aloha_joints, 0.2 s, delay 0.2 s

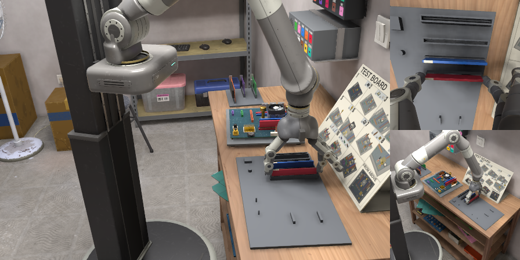R joints 3 51 -3 102 -3 32 -37, 598 -52 49, 0 0 -100, 94 33 0, 127, tips 0 -79 177, 30 121 160, 0 72 179, -30 120 160. Torso joints 878. Base. Camera 713 -1104 717, -33 83 -46, 94 34 -7
[0.054, 0.890, -0.052, 1.776, -0.056, 0.555, -0.644, 0.83, 0.000, -0.079, 0.177, 0.030, 0.121, 0.160, 0.000, 0.072, 0.179, -0.030, 0.120, 0.160, 0.878, 0.000, 0.000, 0.000]

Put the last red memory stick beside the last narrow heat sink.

[0.051, 0.848, -0.053, 1.795, -0.069, 0.583, -0.653, 0.73, 0.000, -0.050, 0.179, 0.030, 0.109, 0.170, 0.000, 0.030, 0.177, -0.030, 0.108, 0.169, 0.878, 0.000, 0.000, 0.000]
